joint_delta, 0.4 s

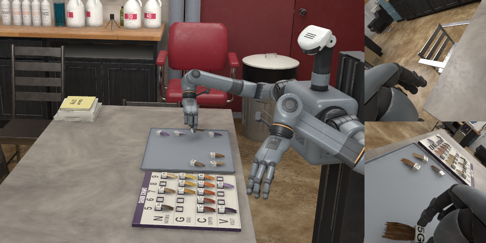R joints -14 70 27 99 112 -97 -75, 394 -487 815, 1 4 -100, 20 98 4, 10, tips 16 28 123, 25 65 125, 6 44 67, -13 41 59. L joints -11 82 35 134 64 -105 72, 434 442 1003, 0 0 -100, -71 -70 0, 96, tips 17 13 122, 29 -106 123, 6 -107 125, -18 -107 121. Torso joints 507. Base. Camera 944 1599 1633, -22 -91 -34, -97 22 2

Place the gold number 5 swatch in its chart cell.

R544516443627506587650490t502510497i499490497m500501497r500500499 B500500500
